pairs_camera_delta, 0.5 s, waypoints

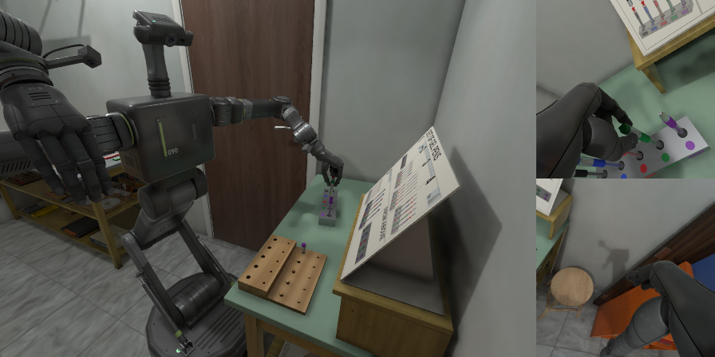R -274 1 375, 2 91 42, 80 24 -56, 96, tips 15 -12 123, 21 106 124, 4 106 125, -13 107 122, -28 104 102. L 254 19 984, 9 91 40, -96 -3 28, 2, tips 16 -35 124, 16 -58 126, 7 -45 65, -10 -42 58, -22 -41 53. Base. Camera 589, -2 -91 -42

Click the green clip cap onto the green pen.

R: position x=-2 y=+0 z=+0 rotation rx=-0.1 ry=+0.0 rz=+0.1 | L: position x=+0 y=+10 z=+7 grip=-2 thumb thumb_x=+5 thumb_y=-34 thumb_z=-17 index index_x=+7 index_y=+34 index_z=-19 middle middle_x=+0 middle_y=+0 middle_z=-1 ring ring_x=+0 ring_y=-1 ring_z=-1 little little_x=+0 little_y=-1 little_z=-2 | base forward=+1 left=+0 turn_left=+0.0
